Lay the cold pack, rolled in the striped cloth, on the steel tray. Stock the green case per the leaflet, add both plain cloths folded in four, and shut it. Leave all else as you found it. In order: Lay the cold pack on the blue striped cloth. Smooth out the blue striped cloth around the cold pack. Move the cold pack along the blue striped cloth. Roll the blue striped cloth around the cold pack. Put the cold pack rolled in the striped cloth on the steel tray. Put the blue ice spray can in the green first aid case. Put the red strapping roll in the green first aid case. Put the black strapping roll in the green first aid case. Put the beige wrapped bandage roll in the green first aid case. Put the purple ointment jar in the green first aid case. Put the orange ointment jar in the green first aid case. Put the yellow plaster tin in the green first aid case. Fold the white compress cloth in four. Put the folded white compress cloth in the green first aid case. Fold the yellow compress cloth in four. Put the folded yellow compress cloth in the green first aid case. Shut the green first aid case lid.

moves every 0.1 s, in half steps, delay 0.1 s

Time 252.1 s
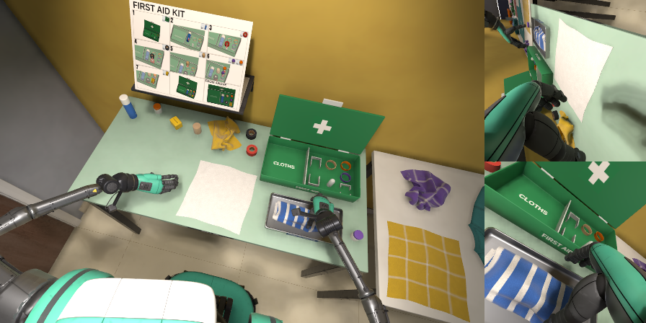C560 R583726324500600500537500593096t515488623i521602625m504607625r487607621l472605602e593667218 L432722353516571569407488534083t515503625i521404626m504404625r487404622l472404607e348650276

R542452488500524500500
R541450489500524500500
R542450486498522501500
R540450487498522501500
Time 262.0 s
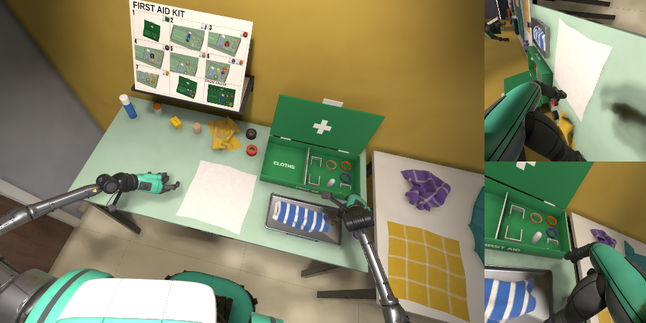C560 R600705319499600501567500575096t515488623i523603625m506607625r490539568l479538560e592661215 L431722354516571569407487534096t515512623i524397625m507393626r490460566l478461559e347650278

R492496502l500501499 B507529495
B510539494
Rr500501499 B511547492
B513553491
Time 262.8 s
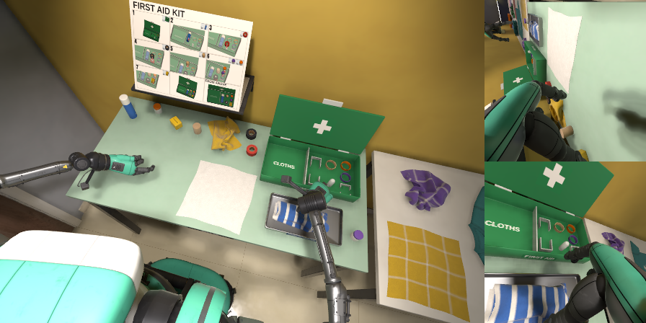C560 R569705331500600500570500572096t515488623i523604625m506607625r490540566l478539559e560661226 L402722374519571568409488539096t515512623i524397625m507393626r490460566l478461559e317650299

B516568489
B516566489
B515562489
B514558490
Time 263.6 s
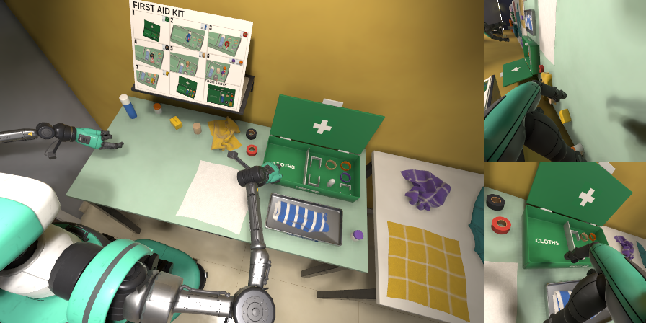C560 R528704350500600500574500567096t515488623i523604625m506607625r490540566l478539559e511661247 L364723402524571567411488544096t515512623i524397625m507393626r490460566l478461559e273650335

B504517497
hold
hold
hold
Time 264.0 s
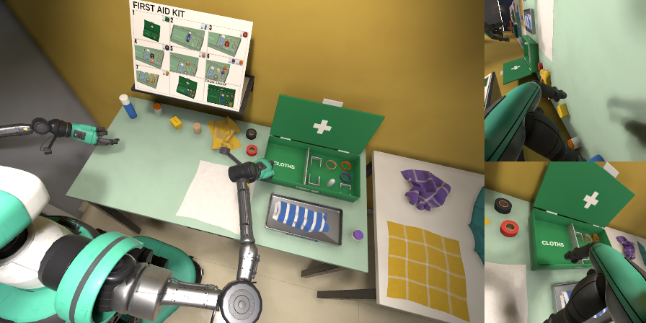C560 R526705351500600500574500567096t515488623i523604625m506607625r490540566l478539559e507661248 L362722405524571567411488545096t515512623i524397625m507393626r490460566l478461559e270650338

hold
hold
hold
hold
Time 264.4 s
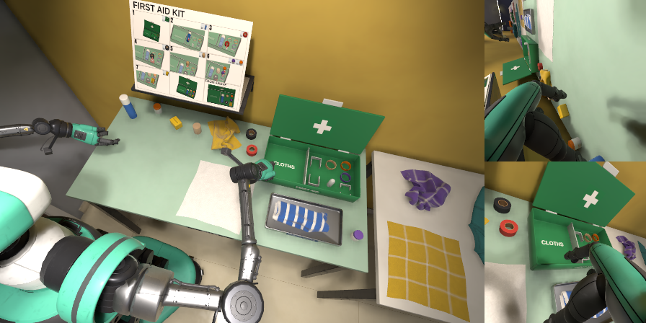C560 R526705351500600500574500567096t515488623i523604625m506607625r490540566l478539559e507661248 L362722405524571567411488545096t515512623i524397625m507393626r490460566l478461559e270650338

hold
hold
hold
hold
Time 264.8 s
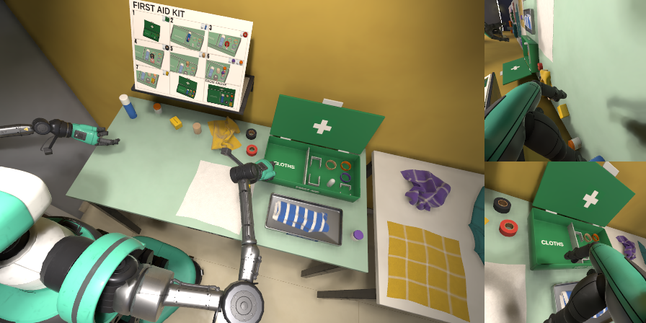C560 R526705351500600500574500567096t515488623i523604625m506607625r490540566l478539559e507661248 L362722404524571567411488545096t515512623i524397625m507393626r490460566l478461559e270650338

hold
hold
hold
hold
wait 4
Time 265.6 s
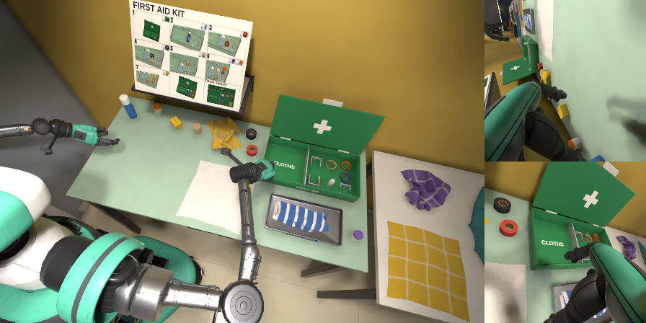C560 R526705351500600500574500567096t515488623i523604625m506607625r490540566l478539559e507661248 L362722404524571567411488545096t515512623i524397625m507393626r490460566l478461559e270650338

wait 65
L498500501
L493500504
L484500508
L471502514503498501500e491502490
Re502494499 L462504519503498503500e492500488
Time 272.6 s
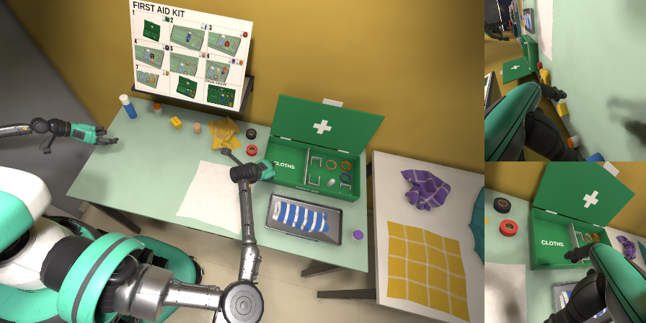C560 R526705351500600500574500567096t515488623i523604625m506607625r490540566l478539559e507661248 L360722406524570567411488544096t515512623i524397625m507393626r490460566l478461559e269651337

L452504522504498501500e491504484
Re500508500 L449508523504498501500e487512479
L445506526506498498500e485512480
L446512522505500496500e487520481
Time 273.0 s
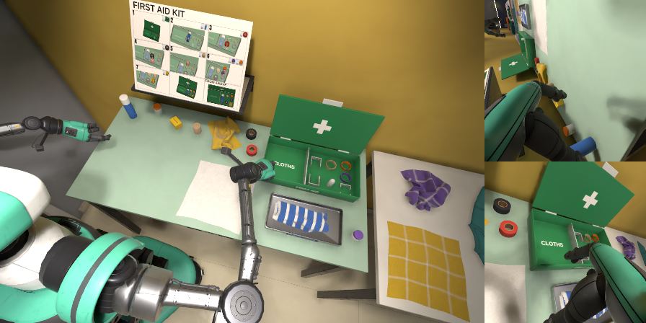C560 R526705351500600500574500567096t515488623i523604625m506607625r490540566l478539559e507660248 L349723411522568570411485543096t515512623i524397625m507393626r490460566l478461559e267652333

L450510521506502492500
L458510520507502489500e492528482
L466512519509504489500e493530485
L479510520512506486500e504488513
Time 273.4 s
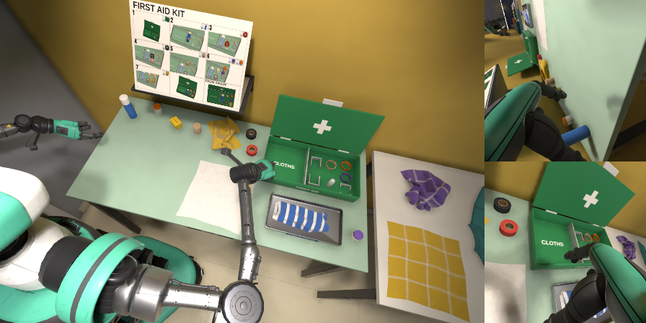C560 R526705351500600500574500567096t515488623i523604625m506607625r490540566l478539559e507660248 L340726415528563572410490543096t515512623i524397625m507393626r490460566l478461559e265657329

L489508518515508482500
L500504519517508482500
L509508516518508479500
L518500522520508479500
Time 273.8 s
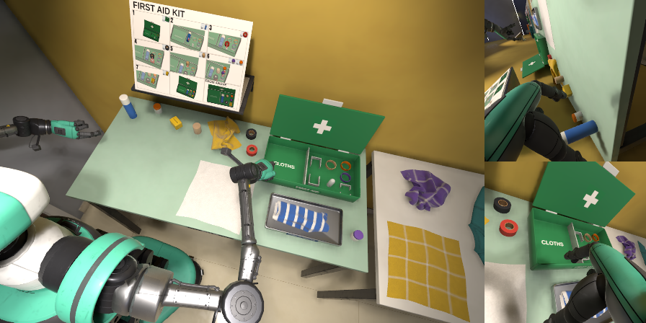C560 R526705351500600500574500567096t515488623i523604625m506607625r490540566l478539559e507660248 L339727419539551576412496548096t515512623i524397625m507393626r490460566l478461559e267654332

L522498522521508480500e531484549
L528494520522508484500
L526488521523506486500
L525490517519504487500
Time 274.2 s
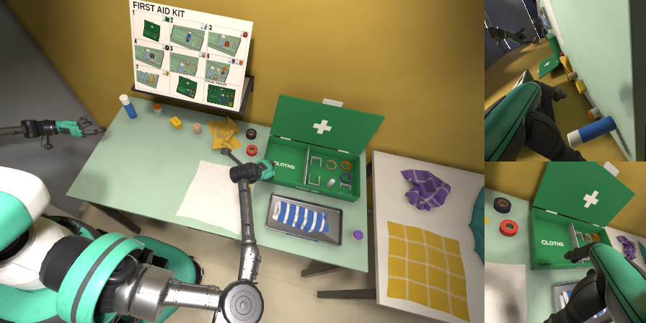C560 R526705351500600500574500567096t515488623i523604625m506607625r490540566l478539559e507661248 L344726424550533580415500553096t515512623i524397625m507393626r490460566l478461559e273652342

L521490514517504488500
L518490511514504491500
L514492510511502494500
L509496508508500498500
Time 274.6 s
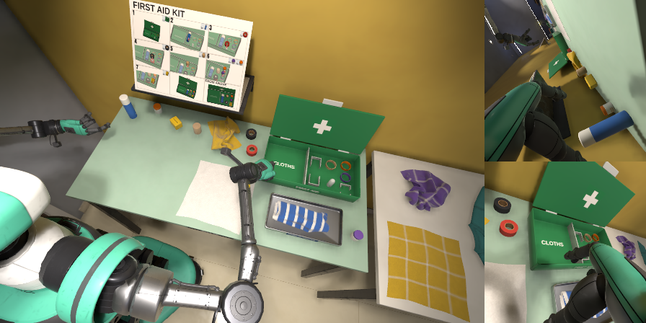C560 R526705351500600500574500567096t515488623i523604625m506607625r490540566l478539559e507661248 L349723427554519582417500555096t515512623i524397625m507393626r490460566l478461559e278653348

L505498503504500499500
hold
hold
hold
hold
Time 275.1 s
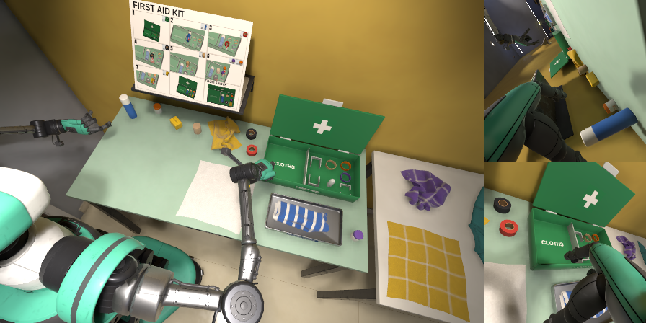C560 R526705351500600500574500567096t515488623i523604625m506607625r490540566l478539559e507661248 L349723428554517582417500555096t515512623i524397625m507393626r490460566l478461559e279652349

hold
L497498499
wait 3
R498500501t500502501i500499500m500499500 Lt500498501i500499500m500501500e506494506
R492500507500498500500t500512501i500494500m500493500 L501502502t500490501i500504500m500506500
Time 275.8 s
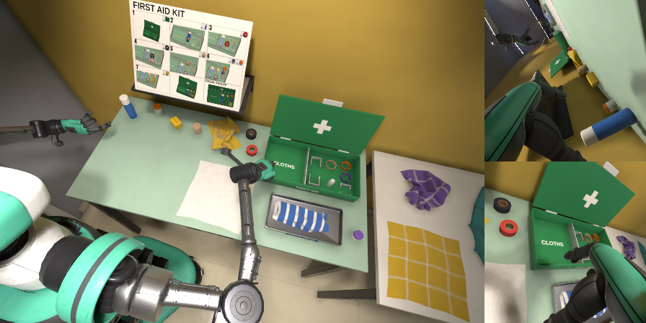C560 R526705351500600500574500567096t515488623i523604625m506607625r490540566l478539559e507661248 L349723427554517582417500555096t515512623i524397625m507393626r490460566l478461559e279652349

R482500514500494500500t500517501i500489500m500487500 L501502504t500485501i500510500m500512500e513494513
R467502528502488499500m500487500 L504508505501500497500i500511500m500511500e521496520
R452502539501484497500t500505500i501491499m500488500 L504508507503500497500i500503500m500510500e533490529
R444504548501482497500t500503500m500494500 L505512509504502499500i500502500m500505500e540490533
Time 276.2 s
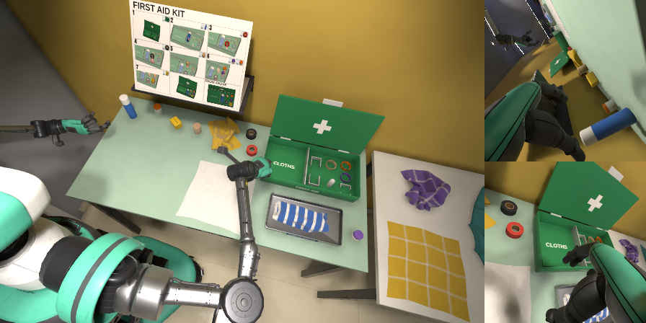C560 R521705355500600501570499571073t515504624i523592625m506593625r490540566l478539559e507664253 L350724428555516582417501555075t515497627i523408626m507405626r490460566l478461559e284650353

R445506550504480499500t500503500i500499500m500499500 L505512509504502499500t500508499i500503500m500502500e550486536
R447506549504480499500t500502500i500499500m500498500 L508514506501500497500t500494501i500509500m500507499r500500498l501500499e569480545
R448508547502482499500 L507508508503500497500t500501500i500499500m500500499r500500499l501500500e590476548
R448512547502482499500 L501500510t501488500i500501501m500504500r500500499l500500499e563486532
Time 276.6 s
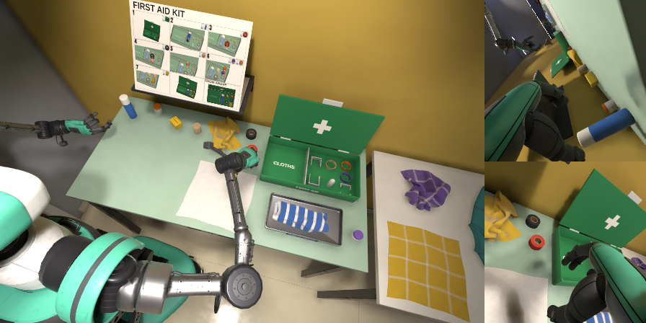C560 R509706366501600503559497580067t515506624i524589625m506589625r490540566l478539559e507670262 L351726430556514582417501556069t515497626i523413626m506412625r490460566l479461559e298646362

R454508545504482499500 L500496506503498501500t501482498i500505500m500507499r500500497l500500498e525494513
R470504529 Lt501477498i499510500m500510499
Lt500509499i500497499m500495500r500500501l500500501
R497500499500500500500 Lm500491501r500500502
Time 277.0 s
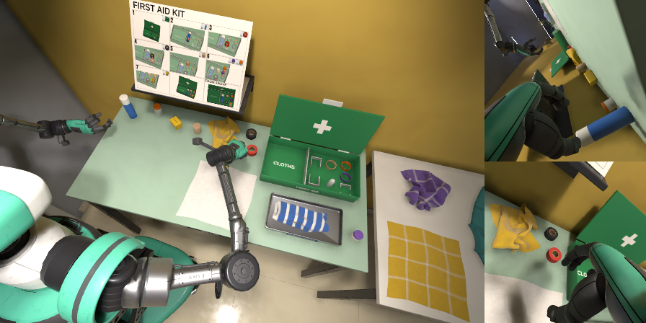C560 R501708373502600504551496586066t515506624i524588625m506588625r490540566l478539559e506674267 L351726431555513582417500556047t516480624i523417626m506418624r490460563l479460557e301645363

hold
Lr500500501
hold
L500500500
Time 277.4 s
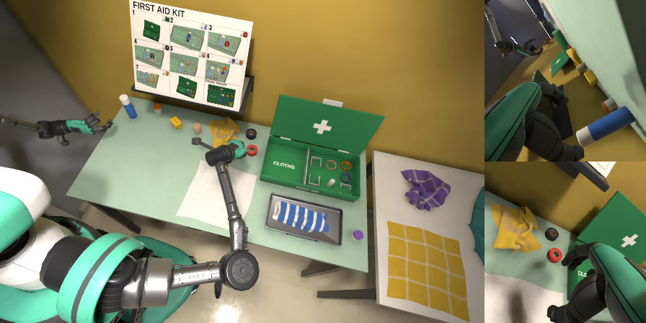C560 R501708373502600504551496586066t515506624i524588625m506588625r490540566l478539559e505674267 L351726431555513582417500556072t515497624i524410625m507409625r490460565l478461559e301645363

hold
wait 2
L492494502
L477486506503498503500
L457476510506496504500
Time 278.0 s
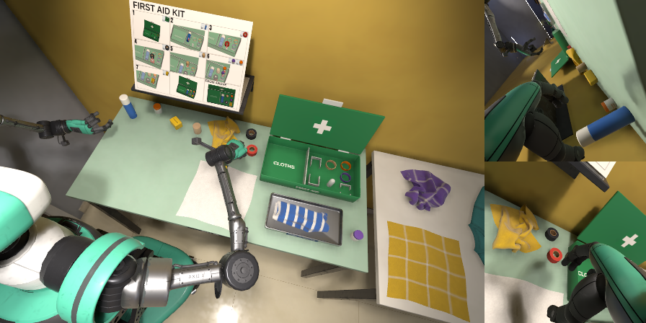C560 R501708373501600504551496586066t515506624i524588625m506588625r490540566l478539559e505674267 L350725431555513583417499555073t515497624i524410625m507409625r490460566l478461559e300644363

L440470511506496506500
L428464511506494506500e459476471
L416460508507492508500e446478463
L404460504507490508500e438480453
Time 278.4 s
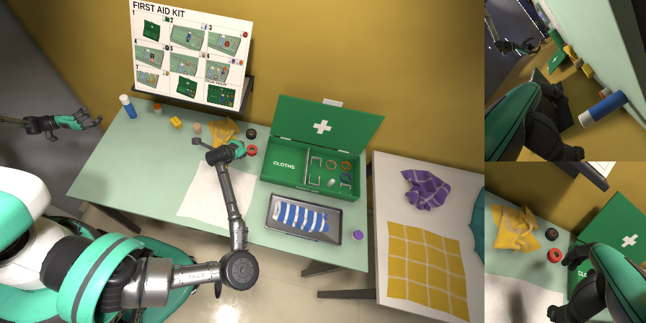C560 R501708373501600504551496586066t515506624i524588625m506588625r490540566l478539559e505674267 L339720433552512585415494553073t515497624i524410625m507409625r490460566l478461559e295641359

L400466497506490506500e436488447
L401474488504490505500e431498438
L408482482503488503500e432506434
L417500472503488501500e436522435
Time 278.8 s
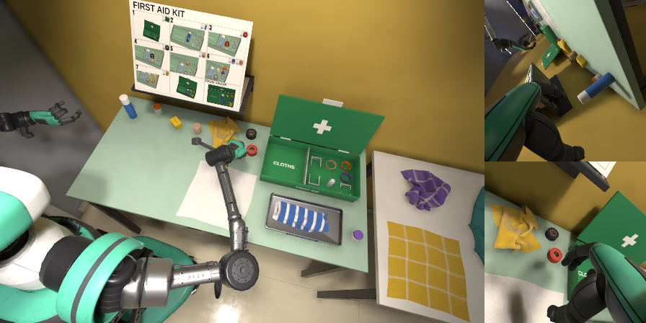C560 R501708373501600504551496586066t515506624i524588625m506588625r490540566l478539559e505674267 L315712433544511589412487545073t515497624i524410625m506409625r490460566l478461559e277639344

L434514467501490497500e441538435
L455528466499494496500e448552439
L481538468498496494500e459564446
L507548470498500492500e469572457
